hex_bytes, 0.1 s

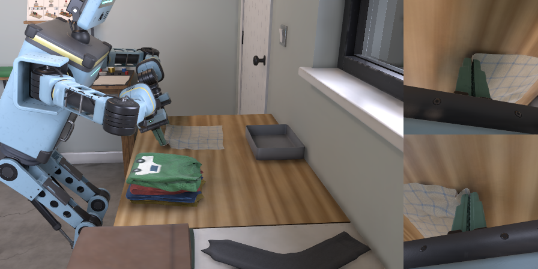R -156 573 1413, 34 93 13, -94 35 -4, 2. L -162 575 1652, 35 93 -9, 94 -35 5, 2. Base. Camera 602, 0 36 93, 100 0 0

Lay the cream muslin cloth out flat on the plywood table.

7FC82C7F67E97FE7FBF628027D77F4815804801FBB800800800
